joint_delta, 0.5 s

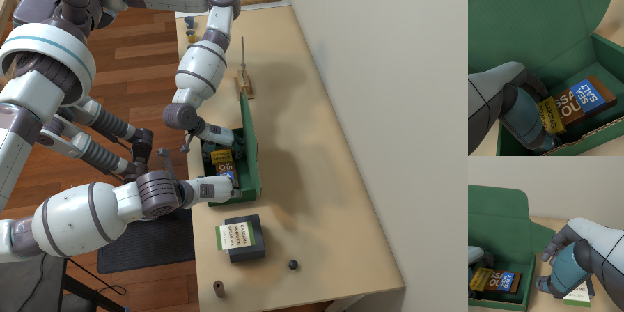R joints -36 77 66 122 95 -51 27, 551 -448 217, 0 45 -89, 100 0 -1, 32, tips 21 31 154, 30 84 155, 6 84 154. L joints 117 -1 -109 110 51 -95 127, 547 -228 51, 2 1 -100, -98 -19 -2, 88, tips 21 -2 153, 30 -110 155, 6 -110 155. Torso joints 428. Base. Camera 637 -903 1079, -4 55 -84, 100 3 -3

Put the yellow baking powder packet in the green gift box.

R500500500500500500500499t500500500i500500500m500500500 L514505520511517487493501t501501500i500500500m500500500 B500500500
